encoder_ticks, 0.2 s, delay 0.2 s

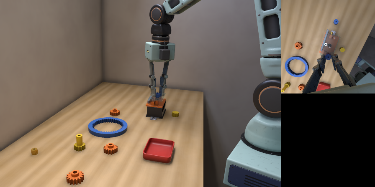R joints 4 9 -2 112 0 59 -152, 437 -39 109, 0 -1 -100, -56 -83 0, 23. Torso joints 275. Base. Camera -37 765 397, 54 -78 -31, -82 -58 3
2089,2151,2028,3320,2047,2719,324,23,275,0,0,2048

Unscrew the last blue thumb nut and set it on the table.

2081,2141,2033,3301,2046,2748,343,0,275,0,0,2048
